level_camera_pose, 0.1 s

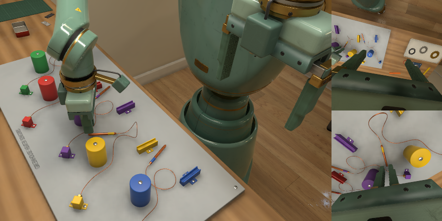R -149 485 455, 1 100 1, 11 1 -99, 12. L 135 240 295, 0 100 0, 61 0 -80, 110. Camera 521, 4 69 73, 100 -6 0
R463621364501600501511501401012 L534560324500600500561500420110

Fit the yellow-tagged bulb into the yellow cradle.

R464625364501600501511501401011
